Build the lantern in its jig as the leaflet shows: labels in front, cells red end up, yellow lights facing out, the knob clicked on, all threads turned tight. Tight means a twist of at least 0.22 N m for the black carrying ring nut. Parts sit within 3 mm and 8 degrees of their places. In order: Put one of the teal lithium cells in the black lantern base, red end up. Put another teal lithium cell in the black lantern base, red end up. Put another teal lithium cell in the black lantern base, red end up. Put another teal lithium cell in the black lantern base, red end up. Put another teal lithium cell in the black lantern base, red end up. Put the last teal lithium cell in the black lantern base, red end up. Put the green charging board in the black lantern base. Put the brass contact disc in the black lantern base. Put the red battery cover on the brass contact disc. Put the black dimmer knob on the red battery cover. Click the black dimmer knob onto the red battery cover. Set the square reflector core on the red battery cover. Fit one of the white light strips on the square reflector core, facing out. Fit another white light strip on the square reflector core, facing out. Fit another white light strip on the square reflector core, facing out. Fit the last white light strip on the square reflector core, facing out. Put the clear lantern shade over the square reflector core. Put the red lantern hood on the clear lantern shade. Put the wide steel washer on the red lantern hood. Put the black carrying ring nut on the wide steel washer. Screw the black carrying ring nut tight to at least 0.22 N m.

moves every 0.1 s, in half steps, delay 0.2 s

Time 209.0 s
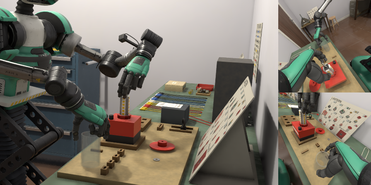C511 R469585502491594532596500528049t515503624i515590625m506544574r490541566l479539559e371519464 L490560557477597506525500597044t515483624i524424626m506423625r490460566l479461560e470547642

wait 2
Rt500503500i500496500
Rt500505500i500494500
Rt500505500i500494500
Rt500505500i500494500
Rt500504500i500494500
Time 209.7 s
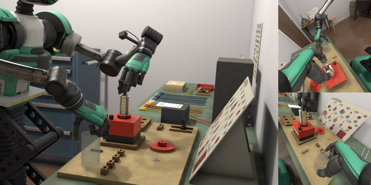C511 R469585502491594532596500528045t515506624i515586625m506544574r490541566l479539559e371519464 L490558557477597506525500597044t515483624i524424626m506423625r490460566l479461560e470546642

Rt500504500i500495500
Rt500504500i500499500
Rt500502500i500498500
Rt500506500i500493500m500500498r500500499l500500499
Rt501510499i501488499m500500497r500500497l500500497
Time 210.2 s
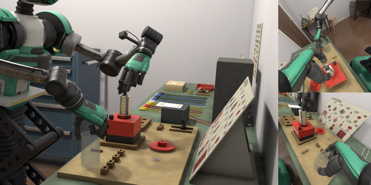C511 R469585502491594532596500528036t515511624i515580625m506544574r490541566l479539559e371519464 L490558557477597506525500597044t515483624i524424626m506423625r490460566l479461560e470546642

R500496500t501511499i501488499m500500497 L499494503
R500480500t501512499i501487498m501500497r500500497l501500497 L499474503
R500460500m501500497r500500497l501501498 L501450502
R501448502m500500497l501501498 L500428506
R502444506m500500497r500500497l500500498 L501422516500498500500
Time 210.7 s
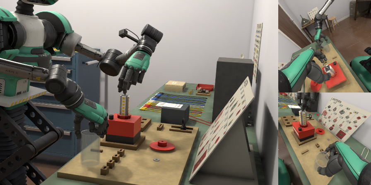C511 R469583502491594532596500528035t515512624i515579625m506544570r490540562l479540556e370519464 L490555557477597506525500597044t515483624i524424626m506423625r490460566l479461560e471546642

R505438515 L509442548500492500500
R511430526i501488499m500500497r500501497l500500498 L518474580499486498500
R516420543 L523500604499482498500
R522412556m500500497r500501498l500501498 L524508608499482498500
R524408560 L524514606499482498500e478516593
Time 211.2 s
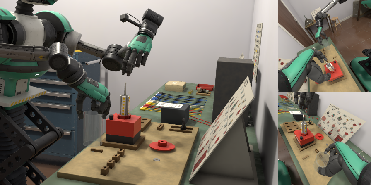C511 R470568505491594532596499528035t515512624i515579625m506544566r490541558l479540553e369518465 L492543569478597504518500598044t515483624i524424626m506423625r490460566l479461560e472541646

R524408560 L521516605501482497500
R524410560m500501499r500501499l500501499e551468500 L522516606501482497500e484506554
R525410563e556462503 L524514608502482499500e466508583
R529416569 L524516608499482498500
R531428576 L523516608499482498500
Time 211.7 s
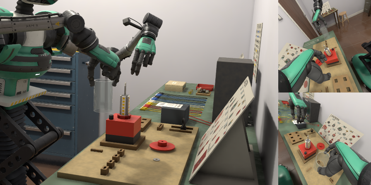C511 R476545520491594532596499528035t515512624i515579625m506545563r490542556l478542551e379513464 L498546595480598501502500600044t515483624i524424626m506423625r490460566l479461560e466546668

R534440586 L522514606499482498500
R537454593 L524514606501482497500
R538468599e579458531 L524514606501482497500
R540482596e575456537 L523514602501484497500
R531512576e558476530 L519512584502486499500
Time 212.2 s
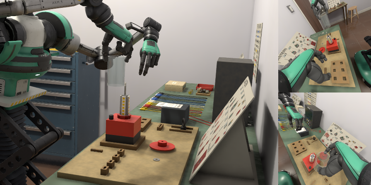C511 R485529541491594532596500528035t515512624i515579625m506545563r490542556l478542551e397503468 L504550622482598497486501599044t515483624i524424626m506423625r490460566l479461560e455545688

R521542552e537496517 L513508559502490499500
R508558525e518514505 L505504530
R502550506
R499530498
R499510498
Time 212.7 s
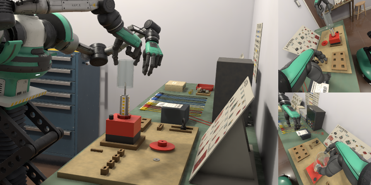C511 R491536556491594532596500528035t515512624i515579625m506545563r490542556l478542551e410498474 L507552638484599496477501597044t515483624i524424626m506423625r490460566l479461560e447543698

hold
hold
L500500500500498500500
hold
hold
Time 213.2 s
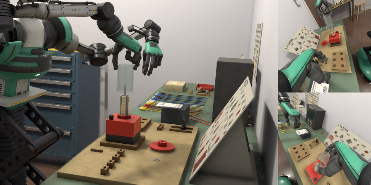C511 R491538555491594532596499528035t515512624i515579625m506545563r490542556l478542551e410500474 L507552638484599496477500597044t515483624i524424626m506423625r490460566l479461560e447543698

hold
R500522500
R500546500
R500570500
R502576499
R500570500e504516499
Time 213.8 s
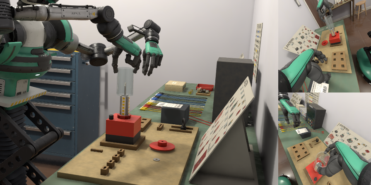C511 R491543555491594532596499528035t515512624i515579625m506545563r490542556l478542551e410502473 L507552638484599496477500597044t515483624i524424626m506423625r490460566l479461560e447543698

R500552500
R500530500
R498520501 L498500501
R500510500
R499510498
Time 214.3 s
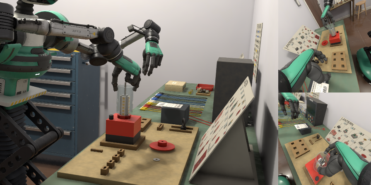C511 R491558555491594532596499528035t515512624i515579625m506545563r490542556l478542551e411506473 L507552638484599496477500597044t515483624i524424626m506423625r490460566l479461560e447543698

R499514498t499512499r499501500
R498518501
R498512501
R500504500
R500500500
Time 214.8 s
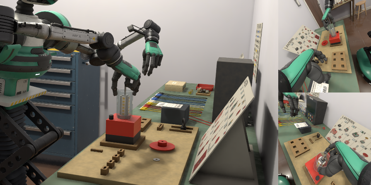C511 R491561555491594532596499528035t514512624i515579625m506545563r490543556l478542551e412507473 L507552638484599496477500597044t515483624i524424626m506423625r490460566l479461560e447543698

hold
Rt502512499
Rt501506500i501494500
Rt499500500i500499500
R500498500t499499500i500501500
Rt500498500i500501500
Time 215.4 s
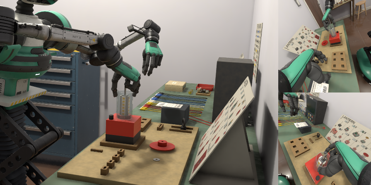C511 R491562555491594532596499528035t514512624i515579626m506545563r490543556l478542551e412508473 L507552638484599496477500597044t515483624i524424626m506423625r490460566l479461560e447543698

Rt500498500i500502500
R500498500t500497500i500503500
R500484500t500495500i500507500m500499504r500498503l500499503
R500460500t501497500m500498507r501497504
R510442497t501499500i500503500m500498507r500498506l501498506
R529438491497500499500m500500506l501499503
R555462482496500499500m500501505r500500502l501498503e524482515
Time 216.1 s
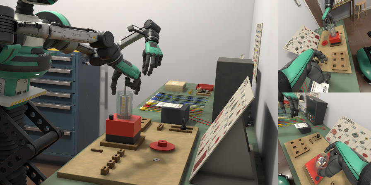C511 R491559555491594532596499528045t514506624i515587626m506544566r490541559l478541553e411507473 L507552638484599496477500597044t515483624i524424626m506423625r490460566l479461560e447543698

R580502474496500499500r500500502l501499503e542498524
R591542470496500499500m500500502r500500502e552514530
R588564472495500497500r500500502l500500502e549526528
R580578474495500497500r500500502e548530531
R572586477495500497500
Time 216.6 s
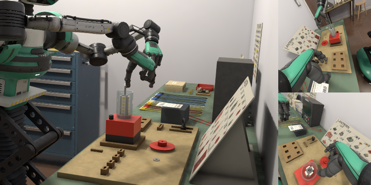C511 R506554550492595529596500528045t515506624i515587626m506544574r490540564l479539558e419505478 L507552638484599496477500597044t515483624i524424626m506423625r490460566l479461560e447543698

R563592480
R549596484497502497500
R534598487
R517598493e516542516
R503590497e511536513
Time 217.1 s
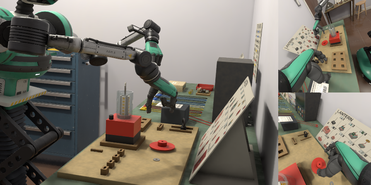C511 R523575545492596526596500529044t515506624i515587626m506544574r490540566l479539559e430515485 L507552638484599496476500597044t515483624i524424626m506423625r490460566l479461560e447543698

R498574501
R497548499
R498526501
hold
hold
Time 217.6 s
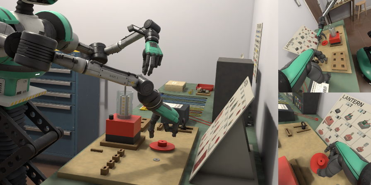C511 R525595544493596526596499528044t515506624i515587626m506544574r490540566l479539559e433524489 L507552638484599496477500597044t515483624i524424626m506423625r490460566l479461560e447542698

hold
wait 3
R498510501t500505500i500496500
R498522501t500511500i500491500
R498528501t500511500i500490500
R500522500t500502500i500498500
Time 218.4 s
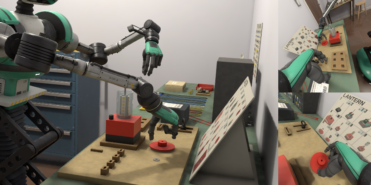C511 R525596544494596526596499528043t515507624i515586626m506544574r490540566l479539559e433525489 L507552638484599496477500597044t515483624i524424626m506423625r490460566l479461560e447542698

R500514500t501506499i501494499m500500498r500500498l500501499
Rt500501500i500497500m499500500r500500501l500500501
Rt500499500i500499500m500500501r500500501l500500501
Rt500503500i500496500m500500501r500500501l501500500
Rt500508499i500490498m500500497r500500497l501500498
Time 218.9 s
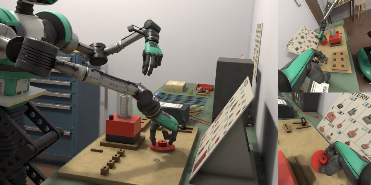C511 R525601544493596526596499528027t515518624i516575625m506544573r490540565l478539559e433528490 L507552638484599496477500597044t515483624i524424626m506423625r490460566l479461560e447543698

Rt501513498i501486497l501500497
Rt501513498i501488498m500500497r500500497
Rt500507499i500493499m500500497r500500497l501500497
Rt500507499m500500497r500500497
R500490500t500509498i501492498m500500497r500500497l500500498
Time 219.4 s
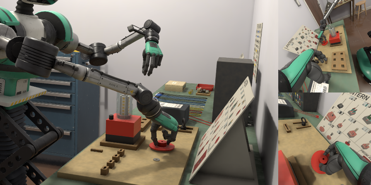C511 R525601544493596525596499528015t516525623i516566624m506543571r490540563l479539557e433528490 L507552638484599496477500597044t515483624i524424626m506423625r490460566l479461560e447543698

R499472498i501491498m500500497r500500497l500500498
R499452498t500510498m500500497l500500498
R500444500i501490498m500500497r500501498l500501498e497468490
R499442503t501510498r500501498
R500442500t501511498i502489498m500501498l500501499
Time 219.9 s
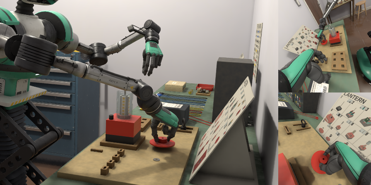C511 R525596544494596525596499528015t515525624i515566624m506543566r490540559l479539553e432525489 L507552638484599496477500597044t515483624i524424626m506423625r490460566l479461560e447543698

R500442500r500501499l500501499
R500442500
R498444501
R500442500i501488497r499501499l500501499
R500444500e497470499
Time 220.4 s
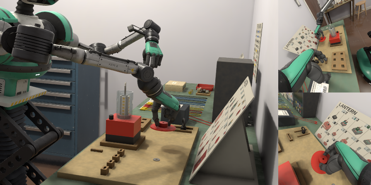C511 R525582544494596526596499528015t515526624i516566625m506544563r490541557l478541552e431519487 L507552638484599496477500597044t515483624i524424626m506423625r490460566l479461560e447543698

R500442500
R498442501
R496444501
R492442502
R485442505
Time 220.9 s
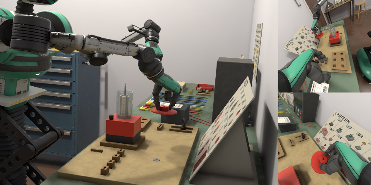C511 R525568544494596526596499528015t515525624i515566625m506544563r490542556l478542551e430512486 L507552638484599496477500597044t515483624i524424626m506423625r490460566l479461560e447543698

R468438510
R445432518e468460479
R424430525
R412438528
R405454531
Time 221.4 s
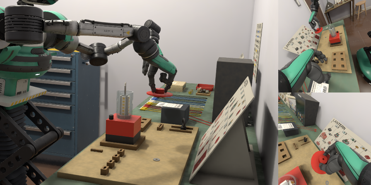C511 R519553546494596526596499528015t515525624i515566625m506544563r490542556l478542551e426506483 L507552638483599496477500597044t515483624i524424626m506423625r490460566l479461560e447543698

R399474533
R409494530e455486477
R433508522e470494485
R462512512
hold
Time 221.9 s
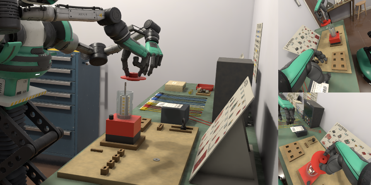C511 R496543554495596526596498528015t515525624i515566625m506544563r490542556l478542551e413500475 L507552638484599496477500597044t515483624i524424626m506423625r490460566l479461560e447543698

R496504501
hold
hold
hold
hold
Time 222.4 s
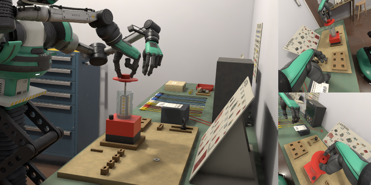C511 R491545555494596526596499528015t515525624i515566625m506544563r490542556l478542551e411500474 L507552638484599496477500597044t515483624i524424626m506423625r490460566l479461560e447543698

hold
R500500500502500499500
R501500502504500499500
R501502502504500499500
R500504500
R500506500t499511497i502488496m500501500r500501500
R498508501
hold
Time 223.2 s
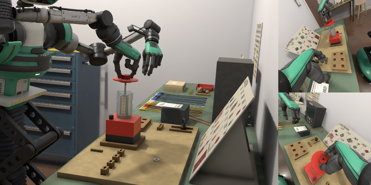C511 R491546556494596528596498528015t515525624i515566625m506544563r490542556l478542551e411501474 L507552638484599496477500597044t515483624i524424626m506423625r490460566l479461560e447543698

hold
Rt502513497i502489497
hold
hold
R502512499501500502500
